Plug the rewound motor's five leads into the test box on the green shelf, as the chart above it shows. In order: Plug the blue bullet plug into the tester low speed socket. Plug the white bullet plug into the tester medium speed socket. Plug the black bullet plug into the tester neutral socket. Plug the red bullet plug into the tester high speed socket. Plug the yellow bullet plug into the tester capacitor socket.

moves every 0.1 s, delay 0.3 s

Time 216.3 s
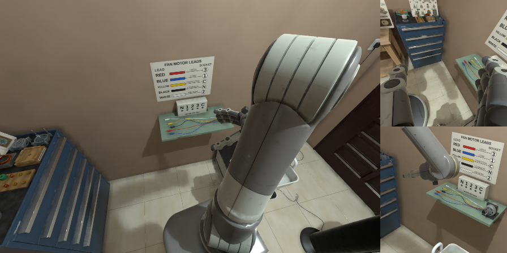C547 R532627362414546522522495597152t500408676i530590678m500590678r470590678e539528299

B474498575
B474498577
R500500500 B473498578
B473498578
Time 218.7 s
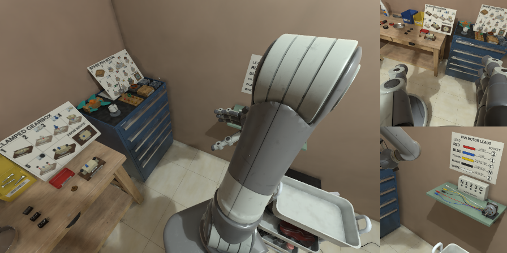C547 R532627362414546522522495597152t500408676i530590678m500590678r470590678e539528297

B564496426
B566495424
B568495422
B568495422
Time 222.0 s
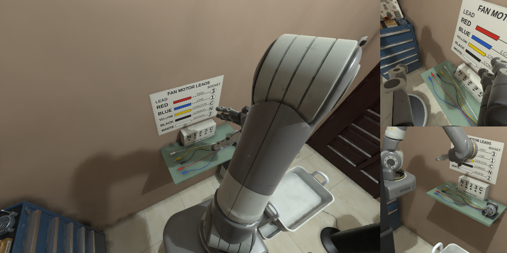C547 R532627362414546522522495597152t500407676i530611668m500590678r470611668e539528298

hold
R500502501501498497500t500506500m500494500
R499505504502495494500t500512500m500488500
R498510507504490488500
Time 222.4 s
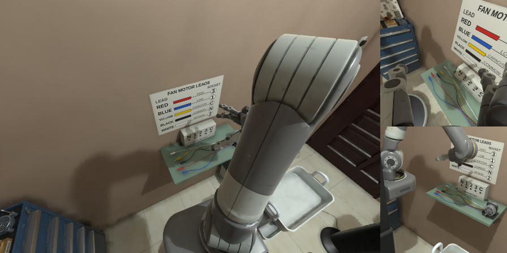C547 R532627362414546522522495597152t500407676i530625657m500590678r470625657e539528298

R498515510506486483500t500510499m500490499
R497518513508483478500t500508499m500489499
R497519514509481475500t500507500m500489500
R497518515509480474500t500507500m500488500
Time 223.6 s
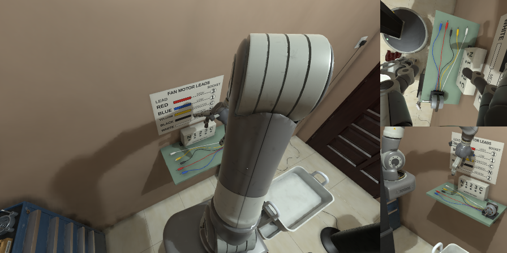C547 R530647375477597498439487578093t500435676i530625657m500551678r470625657e528527296

R497516510511476478500t500510500m500489490
R495518513511473481500t500511496m500490496
R494519514511471484500t500512490m500491499
R494522516510469489500t500512486m500495500
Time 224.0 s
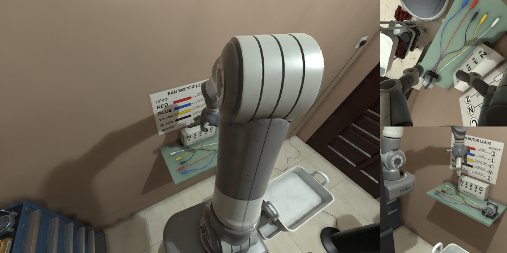C547 R530653379513599509415506553066t500445676i530625657m500534663r470625657e523526294

R493523517509468493500t500512485m500495500
R494524517508467496500t500511490
R495525516507466498500t500508495m500498500
R498523515506466501500t500506499
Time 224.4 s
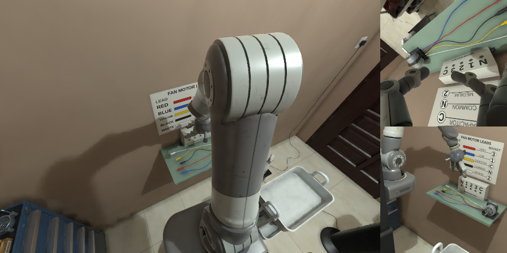C547 R527662387523592533403520513042t500460666i530625657m500525660r470625657e519527296

R500521512506466502500t500505500
R503517507506467503500t500506501
R500515499505467505500t500504500i500498501m500497499r500498501
R496516487502467506500t500503500i500499500m500499500r500499500
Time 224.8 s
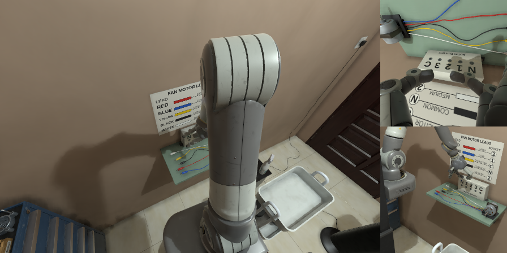C547 R525672395504587549409523466030t500470657i530625657m500523660r470625657e518530304

R490518474498467506500t500501499i500499501m500497499r500499501
R482519462493469504500t500502500i500502499m500501500r500502499e505509518
R476521455488472502500t500501500e495508514
R472523452485476497500e487507511
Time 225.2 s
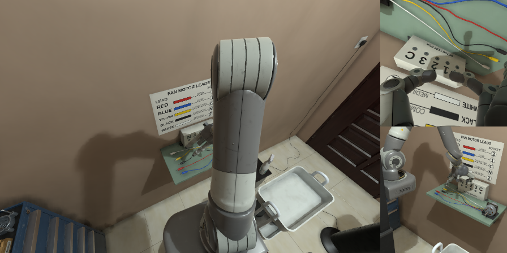C547 R522679393473584547435520427024t500474658i530623658m500521660r470623658e523534314

R472523453485478493500
R473521458487480488500
R475519464490482485500
R475517469493483484500
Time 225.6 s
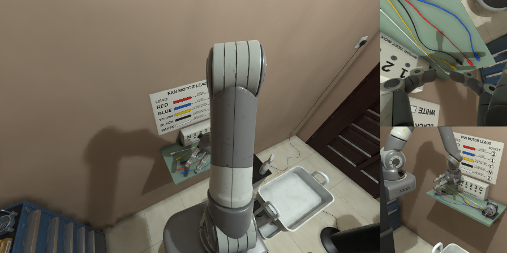C547 R510688373460590518470505405024t500475658i530625656m500522660r470625656e522537320

R476515476496484484500e461505492
R478512482499485485500e464505489
R484508488501489488500e468504489
R490505493501493492500e473504490
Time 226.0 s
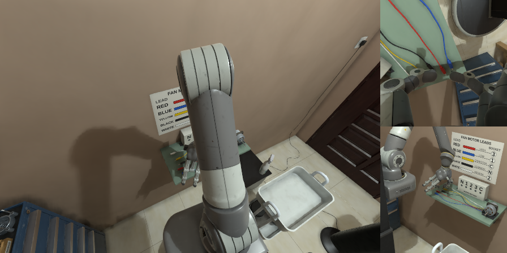C547 R499696358478598497497496400024t500475658i530625657m500522660r470625657e508539320

R495503497501497496500
hold
R501500500500500500500
hold
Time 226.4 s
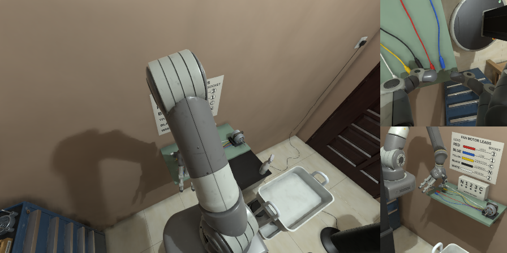C547 R493700353494600496512496401024t500475658i530625657m500522660r470625657e495541316

R500501500
R500506500500499500500
R501513500
R502521501500498500500
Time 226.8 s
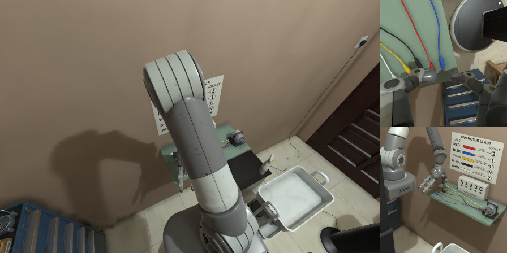C547 R493700353494600496512497401024t500475658i530625657m500522660r470625657e493541315

R502525501
R501522500
R500516500t500504500m500496500
R500511500t500505500m500495500
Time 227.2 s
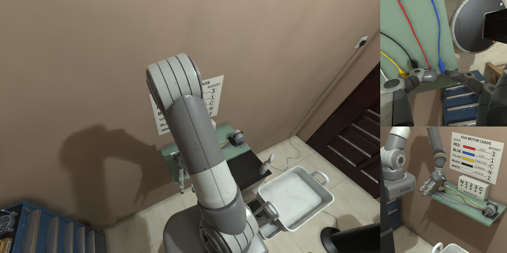C547 R494707353495600496514496401024t500475658i530625657m500522660r470625657e493544321

R500507500t500505500
Rt500504500m500495500
R500501499t500503500m500495500
Rt500503500m500495500
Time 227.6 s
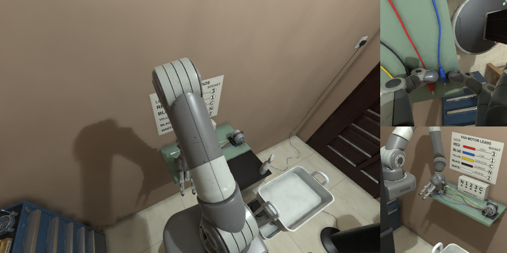C547 R494714354495600496514497401017t500478658i530625657m500519660r470625657e493550328

R500501499499499500500t500503500m500495500
Rt500504500m500495500
Rt500502499i500499501m500495498r500499501
Rt500508496i500496503m500486492r500496503
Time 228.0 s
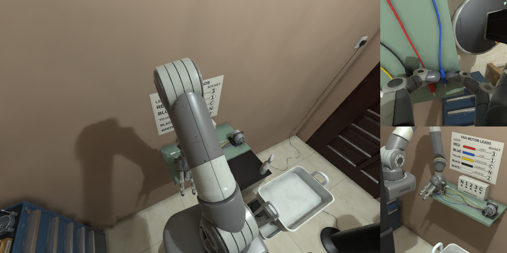C547 R494714354495600496514497401009t500481657i530625657m500514660r470625657e494550329

Rt500514492i500492507m500477485r500492507
Rt500515492i500492507m500476484r500492507
Rt500515492i500492506r500492506
Ri500492506r500492506
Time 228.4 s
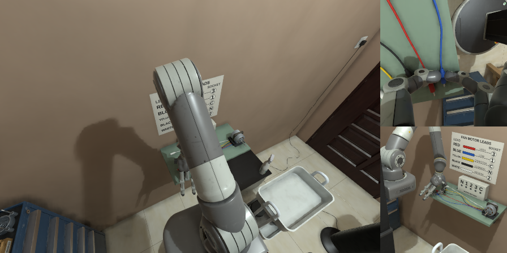C547 R494714354495600496515496401005t500483657i530622659m500511660r470622659e494550329

Ri500492505r500492505
Ri500492505m500476484r500492505
Ri500492505r500492505
R500499500i500492505r500492505
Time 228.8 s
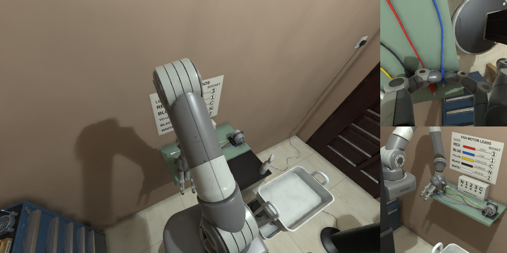C547 R494714353495600495515496401003t500484657i530613667m500511659r470613667e493550329

R500496500t500515492i500492504r500492504
R500491500t500514493i500494503m500478486r500494503
R501486501500501500500t500510495i500494503m500482490r500494503
R502480502499502501500t500507497i500493503m500487493r500493503
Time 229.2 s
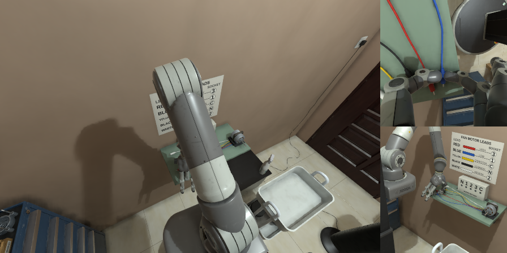C547 R494713353495600495515496401003t500484657i530604672m500510660r470604672e493550329

R503475505497505502500t500505497i500495502m500489494r500495502
R507472510492511504500t500503498i500500499m500493496r500500499
R511471515488517506500t500504498i500508496r500508496
R514475520485520508500i500511494r500511494
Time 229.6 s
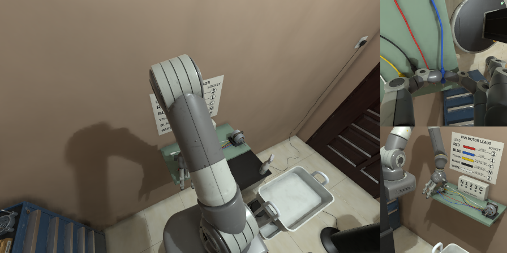C547 R495706354493600494513495401003t500484658i530595676m500511661r470595676e493546323

R515483521484521509500i500512494r500512494
R515490522485521509500t500503498i500510495m500495497r500510495
R514495522485521509500i500509495r500509495
R515498522485521509500i500507495r500507495
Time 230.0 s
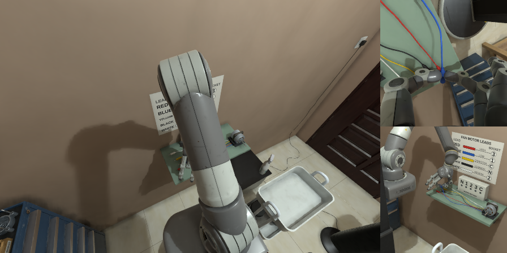C547 R499694361480596480488478403004t500484658i530602672m500511661r470602672e498543323

R515501523485522509500i500505496m500494497r500505496
R515503523485522509500i500504497r500504497
R514505523485521510500
R514507524485521510500
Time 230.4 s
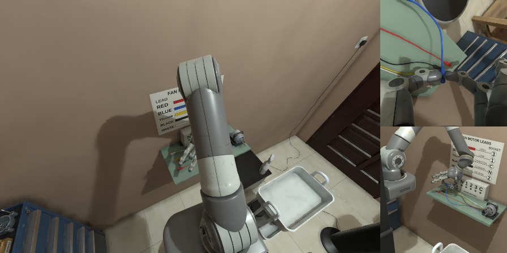C547 R505692370461587469463454419004t500484658i530613666m500511661r470613666e507551336

R514508526486522509500
R512510527486522509500
R510512529486521509500
R506512530490516507500
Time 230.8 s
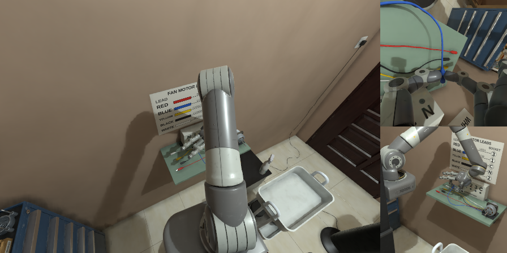C547 R510694380439572467449433447004t500484658i530616664m500511661r470616664e520564350

R501511529494510504500
R497508520498505502500
R497504510
R498501504
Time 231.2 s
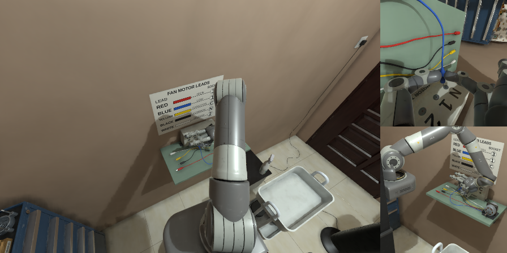C547 R513698393424560473446420475004t500484658i530616664m500511661r470616664e534578358

hold
Ri500498501r500498501
R500500500i500497502r500497502
R500500501
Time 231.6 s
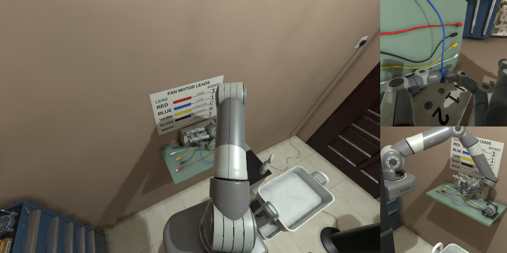C547 R512700397423559474446419477004t500484658i530616664m500511661r470616664e537582360

R499500505499501499500
R498500509498502499500
R498500509
R498500507
R498499506
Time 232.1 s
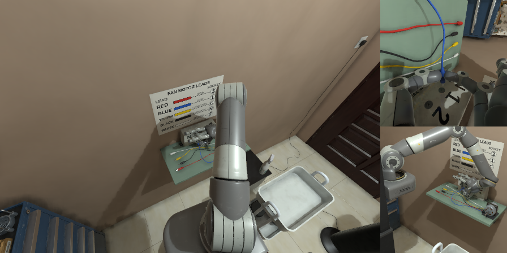C547 R512700398423559475445419478004t500484658i530613666m500511661r470613666e537583360

R498499506
R498499506i500499501r500499501
R498500506t500504498
R499500505m500493496
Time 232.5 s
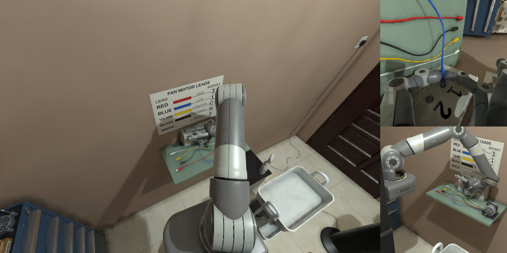C547 R511700402423559475445419479004t500484658i530613666m500511661r470613666e537584361

R498500505t500505498m500492496
R498500505499500500500m500491495
R498500505t500506497i500499500r500499500
R498501505m500490494
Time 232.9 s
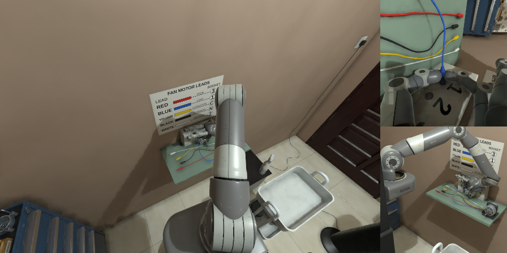C547 R511699404423559475445419479004t500484658i530612667m500511661r470612667e537585362

Rt500507496i500499500m500489493r500499500
R498501504i500499501m500488493r500499501
R498501505
R497501505t500508496i500498501m500487492r500498501
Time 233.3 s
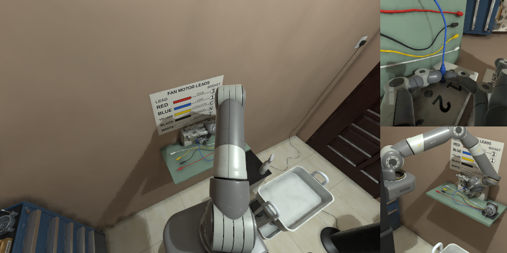C547 R511699405423559475445419479004t500484658i530611667m500511661r470611667e537585362

R497501505
Rt500509495i500498501m500485491r500498501
Ri500498501r500498501
R500501499t500510494i500498502m500484490r500498502
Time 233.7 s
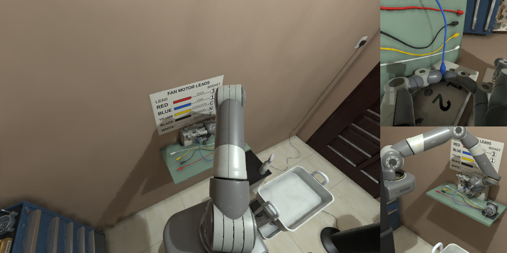C547 R510699406423559476444419479004t500484658i530610668m500511661r470610668e536585362

R502501495
Ri500497502m500482489r500497502
R502501495t500511493
Ri500497502m500481488r500496502
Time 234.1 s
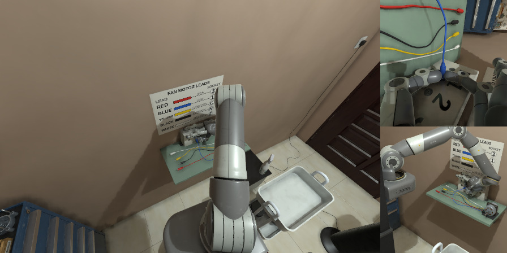C547 R510699406423559477444419480004t500484658i530608669m500511661r470608669e536585362

hold
Rt500512492i500497502m500480487r500497501
R499501500
R499500501t500510494i500498501m500484490r500498501
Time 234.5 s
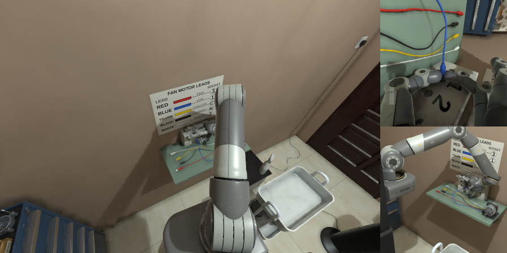C547 R511699404423559475445419479004t500484658i530605671m500511661r470604671e537585361

Rt500503498i500501499m500494497r500501500
Rt500499500i500502499m500501500r500502499
Rt500498500m500502500
Rt500496500m500504500
Rt500495500m500505500
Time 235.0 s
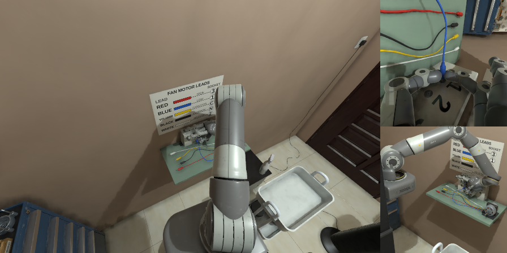C547 R511699404423559475445419479004t500484658i530602673m500511661r470602673e536585361

Rt500494500i500510494m500508500r500510494
Rt500497500i500514490r500513492
Ri500513490r500514491
Ri500506495m500501500r500511492
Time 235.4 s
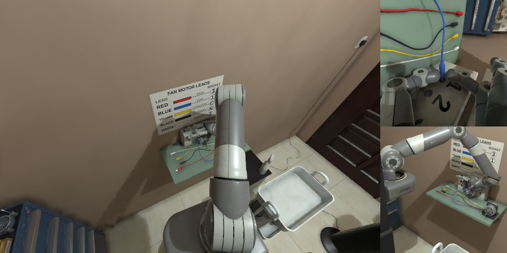C547 R511699405423559475445419479012t500480658i530605672m500515661r470603672e537585361

Ri500506496m500500499r500509493
R500501498501499501500r500507494
R500502496502498501500
R501502494502497502500i500507494
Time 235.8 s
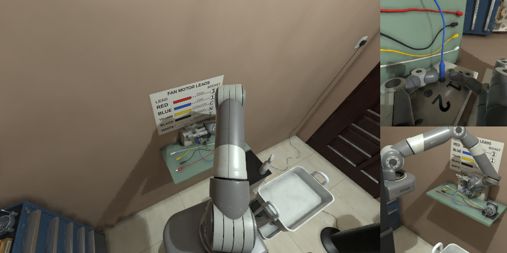C547 R511699405423559475445419479019t500478658i530614666m500520661r470619662e537585361

R501502495502497502500
R501502497
hold
R500500500500500500500
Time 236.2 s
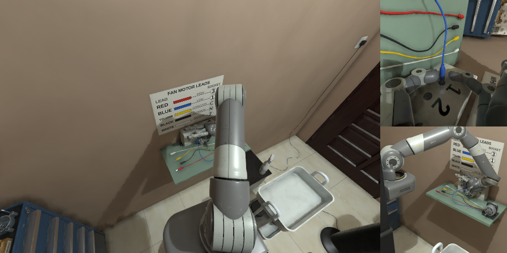C547 R511699403423558474447419475019t500478658i530622660m500520660r470624657e537585361

Rt500504500m500496500
Rt500505500m500495500
Rt500505500
Rt500504500m500495500
Rt500504500m500495500
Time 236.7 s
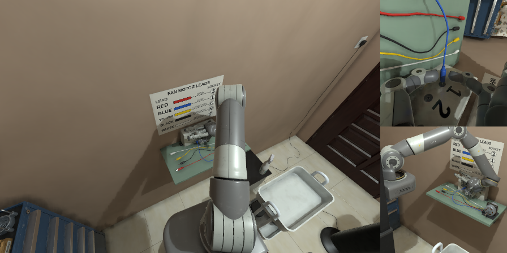C547 R511700402423558474447419474018t500478658i530624657m500519660r470624657e537585361

Rm500495500
Rt500501500m500495500
Rt500502498i500499500m500495497r500499501
Ri500498502r500496503
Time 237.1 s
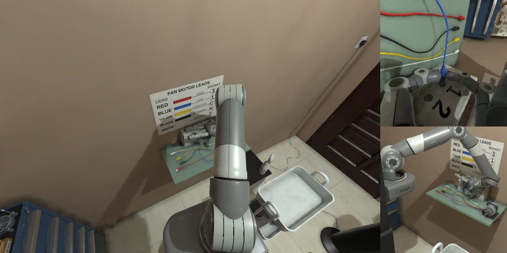C547 R511700402423558474447419474007t500483658i530624657m500513660r470624657e537585361

Rt500504497i500496503m500494496r500496504
Ri500495504m500495498r500496504
Ri500496503r500496503
Rt500504498i500496503m500494497r500496503
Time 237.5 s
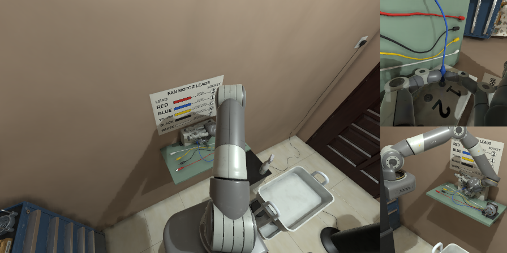C547 R511700402423558474447419474004t500484658i530623658m500511660r470623658e537585361

hold
Rt500505498i500496503m500492496r500497503
hold
R501499501501501500500t500506497i500496503m500491495r500495503
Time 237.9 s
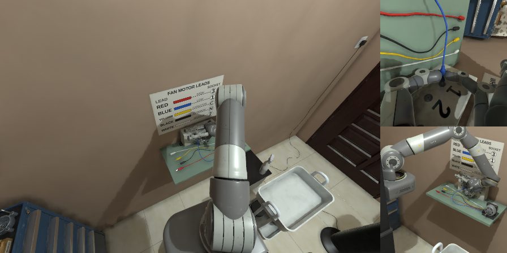C547 R511700402423558474447419474004t500484658i530619662m500511660r470618662e537585361

R502498502501502501500m500490495r500500499
R501498503t500507497i500496503m500489494r500501499
R500500503t500507496m500488493r500498502
R499500504
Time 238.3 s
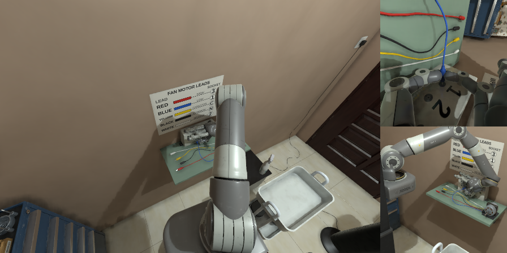C547 R511700402423559475447419474004t500484658i530615665m500511660r470615665e537585361

R498499505t500508495i500497502m500487492
Rt500509495m500486491r500499500
R499500504
R498500505t500510494i500497502m500484490r500500499
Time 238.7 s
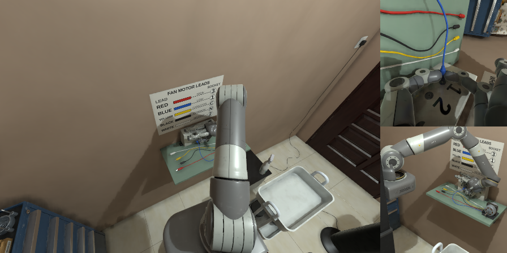C547 R511699403422558476448419474004t500484658i530611667m500511661r470613666e538585361

R498500505i500497502r500496503
R498500505i500497502m500483489r500494504
R498500506
R497500506500500500500t500511493i500497501m500482488
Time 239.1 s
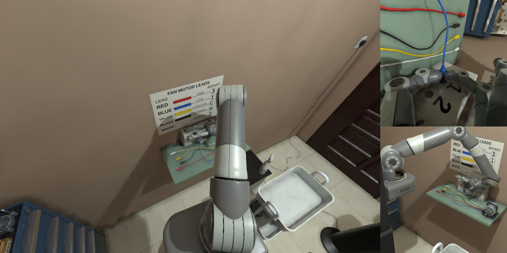C547 R511699404422558476447419474004t500484658i530609669m500511661r470612667e538585362

R497500506t500512493i500497501m500481487r500497502
Ri500497502m500480487r500496502
R497500505
R497500506t500513492i500497502m500479486
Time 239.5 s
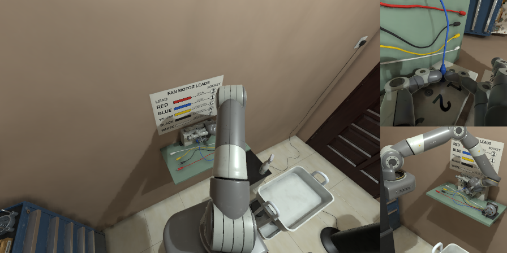C547 R511699405422558477447419474004t500484658i530606671m500511661r470606671e537585362

R497500507t500514492m500478485r500498501
Rt500514491r500497501
Ri500497501m500477484r500497502
R498500504
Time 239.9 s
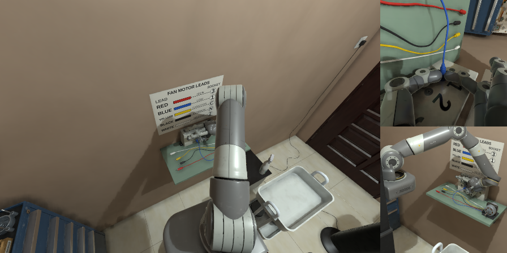C547 R510699406422558477447419474004t500484658i530603673m500511661r470602673e537585362

R499500502t500515490i500497501m500475482r500497501
hold
Rt500516490i500497501r500497501
R499500502
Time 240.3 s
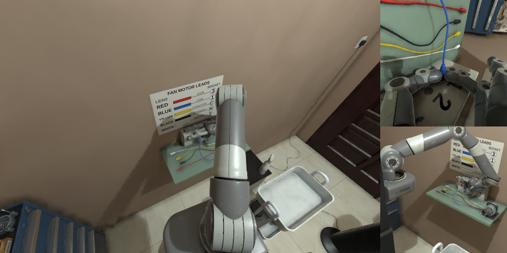C547 R510699406422559478447419474004t500484659i530599674m500512661r470600674e537585362

hold
hold
R499500502500500501500i500499501r500498501
R499500502501502501500
R499500502501501501500
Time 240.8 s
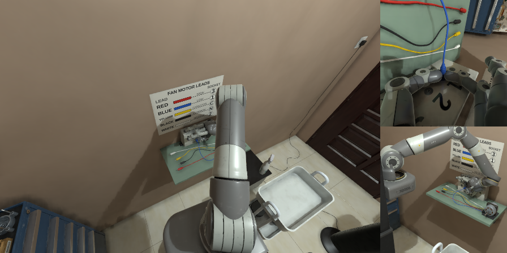C547 R510699406422559478447419474004t500485659i530595675m500512661r470596676e537585361

R498500503
R498500504
R498500505
R497500505
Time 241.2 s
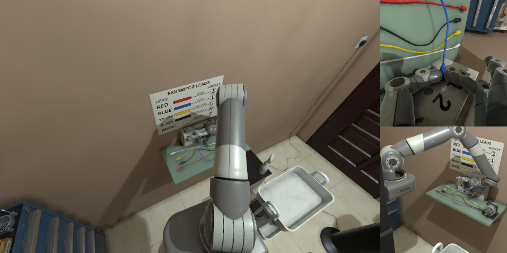C547 R510699406421558481447419474004t500485659i530595676m500512661r470595676e537584361

hold
R498500505
R498500504
R499500502
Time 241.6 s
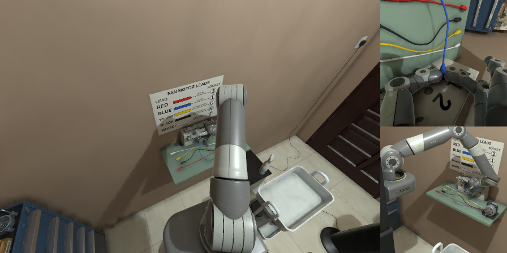C547 R510699407421558481447419474004t500485659i530595676m500512661r470595676e537585361

R500500499
hold
R500500499
hold
hold
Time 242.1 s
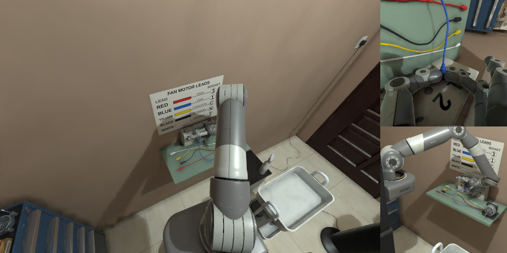C547 R510699406421558481447419474004t500485659i530595676m500512661r470595676e538584361

hold
hold
R500500498
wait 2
Rt500508495m500486491
Rt500500499m500499500
Rt500498500m500501500
Rt500497500m500503500
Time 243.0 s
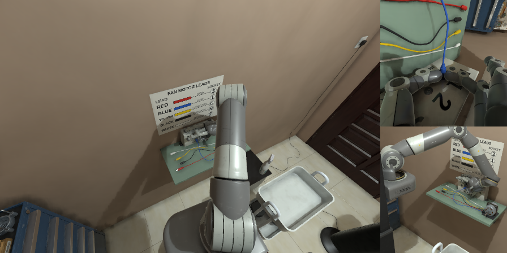C547 R510699406421558481447419474004t500485659i530595676m500512661r470595676e538584361

Rt500496500m500505500
Rt500493500i500509496m500508500r500509496
Rt500496500i500519490m500506500r500519490
Ri500523486r500523486
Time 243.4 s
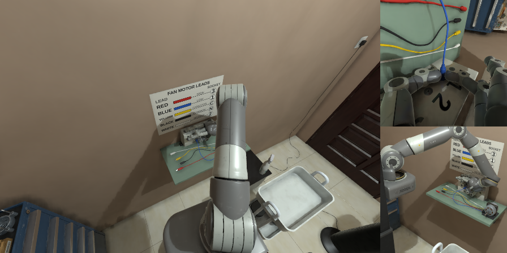C547 R510699406421558480447419474007t500483658i530595676m500513661r470595676e538584361

Ri500519487m500501499r500519487
Rr500512491
R501499500t500494499i500508493m500507499r500508493
R503496500m500507500
